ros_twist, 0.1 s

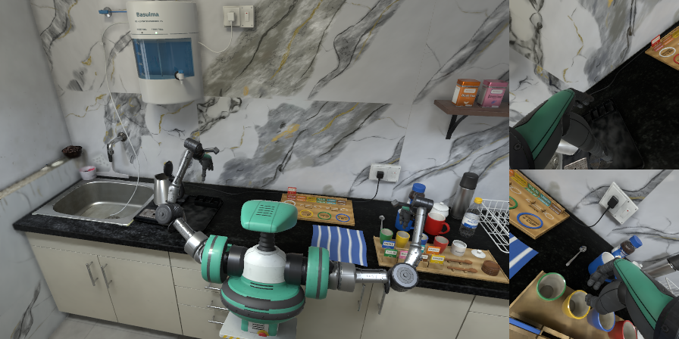R 496 -605 123, 3 0 -100, 100 -3 3, 15, tips 15 32 124, 24 61 125, 6 62 125, -10 40 66, -21 39 59. L 491 365 308, 0 0 -100, -100 0 0, 96, tips 15 12 123, 21 -106 124, 4 -106 125, -13 -107 122, -28 -104 102. Base. Camera -797 -144 1010, 88 18 -45, 20 -98 -1

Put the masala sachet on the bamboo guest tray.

right_twist: {linear: {x: -0.148, y: -0.183, z: -0.009}, angular: {x: 0.00, y: 0.00, z: 0.00}}
right_gripper: {position: 0.015}
right_thumb: {thumb_x: 0.000, thumb_y: 0.000, thumb_z: 0.000}
right_index: {index_x: 0.000, index_y: 0.000, index_z: 0.000}
right_middle: {middle_x: 0.000, middle_y: 0.000, middle_z: 0.000}
right_ring: {ring_x: 0.000, ring_y: 0.000, ring_z: 0.000}
right_little: {little_x: 0.000, little_y: 0.000, little_z: 0.000}
left_twist: {linear: {x: 0.000, y: 0.000, z: 0.000}, angular: {x: 0.00, y: 0.00, z: 0.00}}
left_gripper: {position: 0.096}
left_thumb: {thumb_x: 0.000, thumb_y: 0.000, thumb_z: 0.000}
left_index: {index_x: 0.000, index_y: 0.000, index_z: 0.000}
left_middle: {middle_x: 0.000, middle_y: 0.000, middle_z: 0.000}
left_ring: {ring_x: 0.000, ring_y: 0.000, ring_z: 0.000}
left_little: {little_x: 0.000, little_y: 0.000, little_z: 0.000}
cmd_vel: {linear: {x: 0.000, y: 0.000}, angular: {z: 0.00}}
